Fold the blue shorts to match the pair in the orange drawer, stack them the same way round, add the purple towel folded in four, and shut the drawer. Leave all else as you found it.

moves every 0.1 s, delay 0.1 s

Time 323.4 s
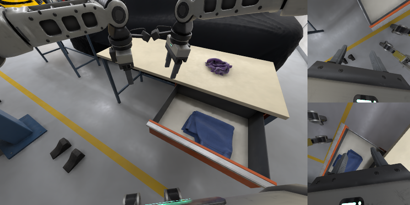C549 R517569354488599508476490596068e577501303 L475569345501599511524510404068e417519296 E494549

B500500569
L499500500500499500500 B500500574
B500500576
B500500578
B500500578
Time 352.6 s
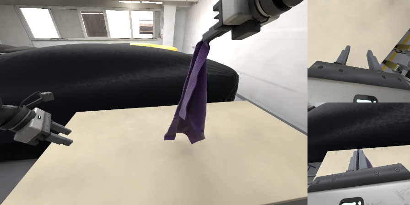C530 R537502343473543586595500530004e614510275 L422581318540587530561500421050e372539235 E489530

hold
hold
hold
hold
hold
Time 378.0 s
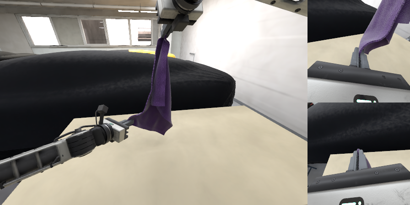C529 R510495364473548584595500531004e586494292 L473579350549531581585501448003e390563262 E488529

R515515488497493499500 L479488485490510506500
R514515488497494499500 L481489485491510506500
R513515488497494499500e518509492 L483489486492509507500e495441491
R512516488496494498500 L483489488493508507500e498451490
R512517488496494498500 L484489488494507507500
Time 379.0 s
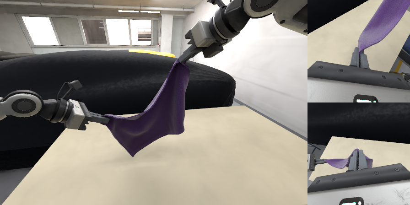C529 R525515349458559569585500552004e607509284 L453566334558564550563503423003e378525250 E488529

R512525485496493498500 L489488486492510509500
R510525485496493497500 L490489487493510509500
R509525485496493497500 L492489487494511509500
R507526485496492496500 L493488488495511510500
R507527485496492496500 L495489488496510510500
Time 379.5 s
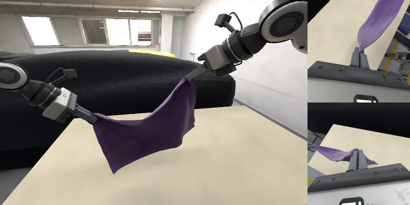C529 R530528341452566559577500563004e615519278 L448560327554579529547501411003e379521250 E488529

R507528486496492496500e509511489 L495490488496510510500
R506527487496492496500e508510490 L496490488496511510500
R504526487496492496500e506509492 L497490489496511510500
R503527488495492496500 L498491489496511510500e509486507
R503525489496492496500 L499492489497510510500
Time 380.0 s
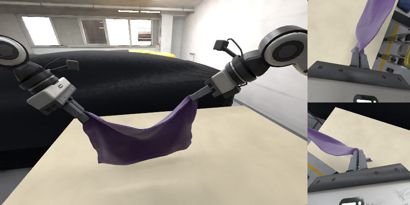C529 R533543334450573546567499574004e620525273 L446554320542590513528501404003e382515253 E488529

R502519492497493497500 L501494491497508508500
R500513495498496498500 L501497494498506505500
R500507498499498499500 L500498498499503502500
hold
hold
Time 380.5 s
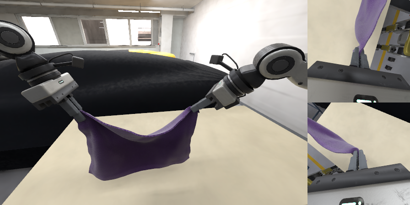C529 R534551330449577539560500580004e621528272 L446552317534594506517500402003e386511255 E488529

hold
hold
E505508
E518526
E531544
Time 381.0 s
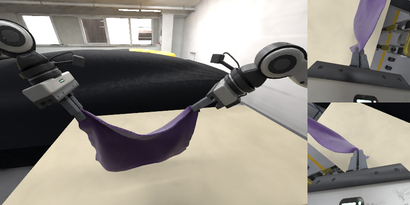C530 R535551330450577539561500579004e621528271 L447552318534594506516500401003e386511257 E489529

E534548
hold
hold
hold
hold
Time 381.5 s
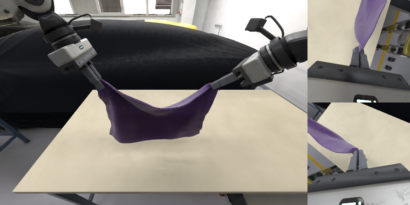C540 R548547326455577546571500570004e626524256 L459548325534594501504500400003e391507272 E496540

hold
hold
hold
hold
hold
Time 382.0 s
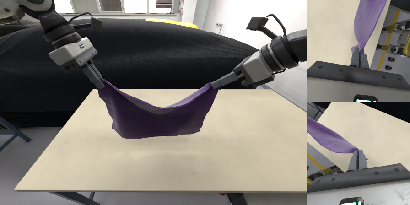C540 R548547326455577546571500570004e626524256 L459547325534594501503500400003e391507273 E497540

hold
hold
hold
hold
hold
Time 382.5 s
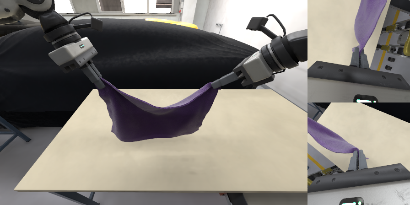C540 R548547326455577546571500570004e626524256 L459547325534594501503500400003e391507273 E497540

hold
hold
hold
hold
hold
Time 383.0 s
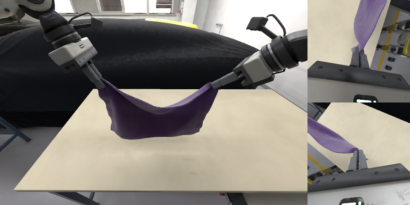C540 R548547326455577546571500570004e626524256 L459547325534594501503500400003e391507273 E497540

hold
hold
hold
hold
hold
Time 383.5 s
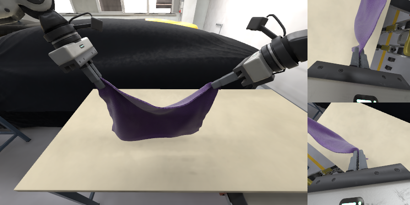C540 R548547326455577546571500570004e626524256 L459547325534594501503500400003e391507273 E497540

hold
hold
hold
hold
hold
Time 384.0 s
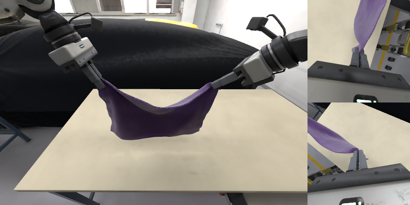C540 R548547326455577546571500570004e626524256 L459547325534594501503500400003e391507273 E497540

hold
hold
hold
hold
hold
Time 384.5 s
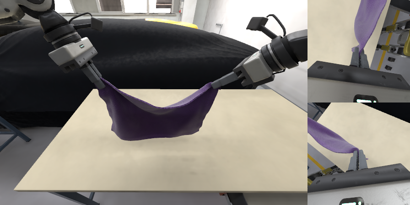C540 R548547326455577546571500570004e626524256 L459547325534594501503500400003e391507273 E497540

hold
hold
hold
hold
hold
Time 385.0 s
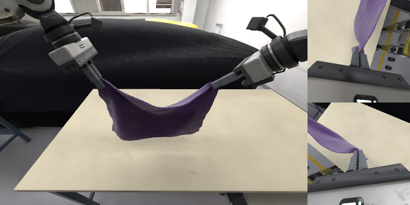C540 R548547326455577546571500570004e626524256 L459547325534594501503500400003e391507273 E497540

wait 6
R501501493500499500500 L499502493500501501500
R503503486499498499500 L497505485
R504505479498496498500 L496507478500502501500
R504508475497495497500 L495510475500502502500
R504511473497495497500 L495513474500502502500e488504485
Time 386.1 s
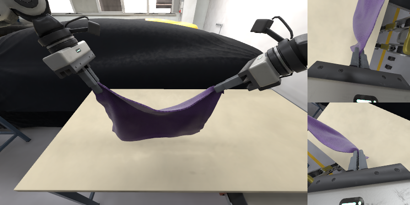C540 R549548321455578543569500572004e627526252 L458549319533594501502500400003e388508270 E497540

R504513474498496498500 L497516474500502501500e489505486
R502517476 L498519476e490507488
R500521479499499499500 L499521479
R500524485 L500524485499500501500
R500526493 L500526493498500501500
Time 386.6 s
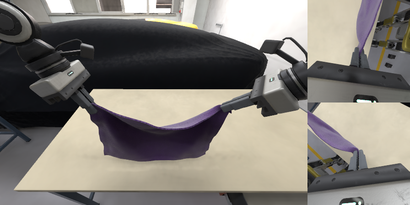C540 R551556307455581539565500576004e629532243 L456559306531595501500501400003e382512262 E497540

R500526505 L500525505496501500500
R500523515 L500522515496501500500
R500520522 L500520521496500500500
R500519523 L500519523497500500500
R500518523 L500518524497500500500e511503517
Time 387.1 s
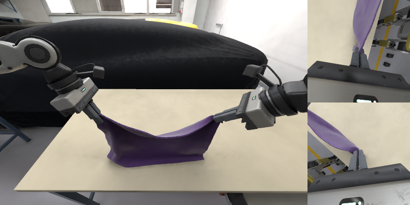C540 R551569311455581538565500576004e629533243 L456572310531595494499494400003e383516267 E497540

R500518523 L500518523497500500500e512503517
R501519522 L500519523497500500500e512506517
R501520521 L500520522497500500500e512507516
R500520521 L500520521498500500500
R500520521e494496519 L501520522498500500500
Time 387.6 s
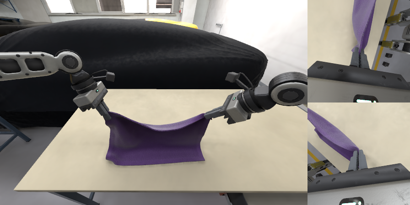C540 R551580323455581538565500576004e627531253 L456582322531594489499488401003e390519277 E497540

R500519522e494495519 L501520522498500500500
R501519522e493496519 L500520522498500500500
R501520522 L500520522498500500500
R500519523 L500519522498500500500
R500518523 L500518523
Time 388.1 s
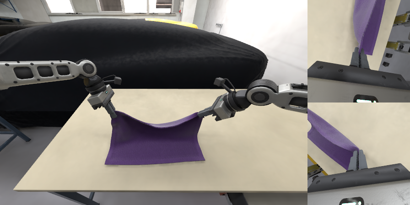C540 R551590335455581538565500576004e624529263 L457592334531594485499484401003e398525286 E497540

R500517523 L500518524499499500500
R500517524 L500518525
R500517525 L500517525500500500500
R501516526 L500516525
R501515526 L500516526e530514513
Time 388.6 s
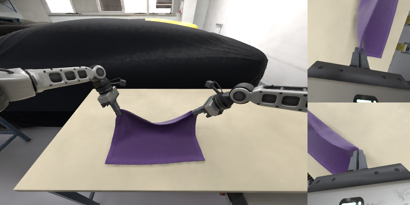C540 R551600348455581538565500576004e618531275 L456602347531594483500482402003e409533294 E497540

R500515526 L500515526e536514514
R500514525 L500514526
R500511520 L499511521
R500507514 L499507514
R500503506 L499503507
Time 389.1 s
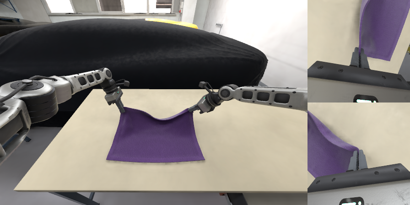C540 R551608362455581538565500576004e610535284 L457611360531593483499482402003e429543300 E497540

L500501502
hold
R500500500
hold
hold
